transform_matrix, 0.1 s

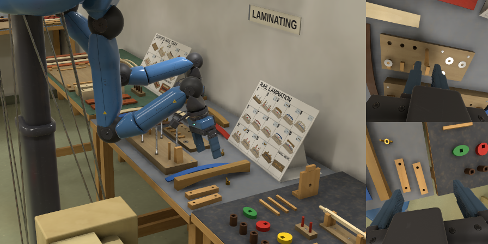R 339 -434 197, 21 -17 -96, -2 -98 17, 94. L 591 96 126, 0 -1 -100, 0 -100 1, 22. Base. Camera -542 -1822 935, 46 81 -36, 87 -49 1
right matrix: 0.978 -0.016 0.208 0.339 0.021 -0.985 -0.173 -0.434 0.207 0.173 -0.963 0.197; gripper: 0.094
left matrix: 1.000 -0.005 -0.002 0.591 -0.005 -1.000 -0.005 0.096 -0.002 0.005 -1.000 0.126; gripper: 0.022
base: 0.000 0.000 0.000

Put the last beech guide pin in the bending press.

right matrix: 0.978 -0.016 0.208 0.338 0.021 -0.985 -0.173 -0.433 0.208 0.173 -0.963 0.197
left matrix: 1.000 -0.005 -0.001 0.590 -0.005 -1.000 -0.006 0.097 -0.001 0.006 -1.000 0.121
